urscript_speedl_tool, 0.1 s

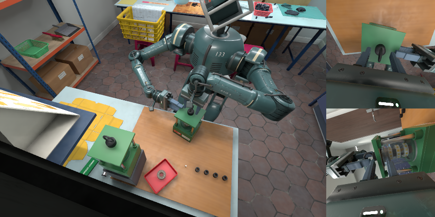R 85 623 449, 81 0 -59, 0 100 0, 30. L 131 580 418, 1 100 0, -80 1 60, 54. Base. Camera 816, -1 81 59, 100 1 0

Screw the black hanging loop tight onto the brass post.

speedl(in_tool([-0.003, -0.001, -0.089, 0.00, 0.00, 0.00]), a=5) # right
rq_move(185) # right
speedl(in_tool([-0.002, -0.002, -0.110, 0.00, 0.00, 0.00]), a=5) # left
rq_move(129) # left
set_base([0.000, 0.000, 0.00])
